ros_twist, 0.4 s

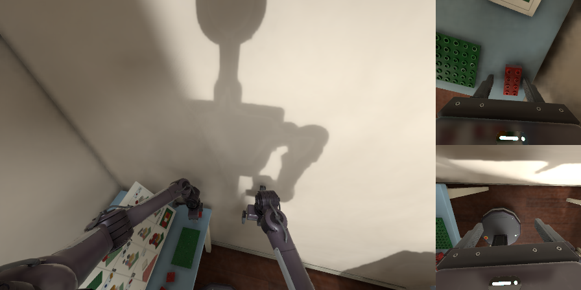R 421 -139 147, 0 0 -100, 0 -100 0, 110. L 476 166 19, 0 1 -100, 99 12 0, 62. Base. Camera 138 9 873, 73 8 -68, 10 -99 0

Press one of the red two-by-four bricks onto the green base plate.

right_twist: {linear: {x: 0.000, y: 0.000, z: 0.000}, angular: {x: 0.00, y: 0.00, z: 0.00}}
right_gripper: {position: 0.110}
left_twist: {linear: {x: 0.000, y: 0.001, z: 0.000}, angular: {x: 0.00, y: 0.01, z: 0.00}}
left_gripper: {position: 0.019}
cmd_vel: {linear: {x: 0.000, y: 0.000}, angular: {z: 0.000}}
